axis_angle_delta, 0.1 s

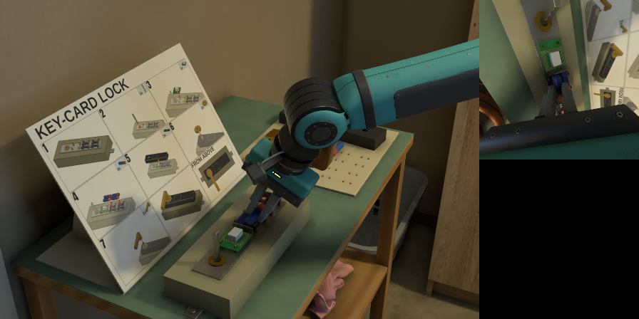R 664 242 82, 42 -4 -91, 90 -8 42, 13. Camera 322 1074 701, 36 -79 -50, -92 -40 -2

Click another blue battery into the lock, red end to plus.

position: 0.0 0.0 -0.2; rotation: 0.05 -0.12 0.99 0.2; gripper: 0.0
